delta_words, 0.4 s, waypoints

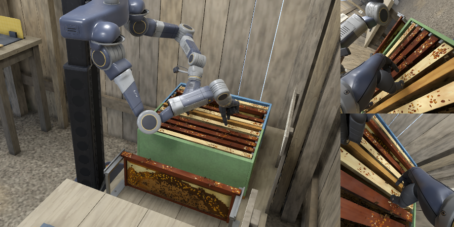R 304 776 1242, 22 98 -3, 40 -6 92, 18, tips 14 23 124, 15 69 126, 7 43 68, -10 41 60, -22 40 54. L 139 779 1314, 17 98 -13, 40 5 92, 16, tips 15 -25 124, 16 -68 125, 7 -45 63, -10 -42 56, -22 -42 51. Base. Camera 983, 3 52 85, 100 -6 0

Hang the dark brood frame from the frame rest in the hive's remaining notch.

R left 48 up 24 near 117 tipaway 0 open 1t501500500i500500500m500500505r500500504l501498504 L left 49 up 25 near 118 tipaway 0 open 3t500502501i500498500m499501510r500502507l500502507 B500500500
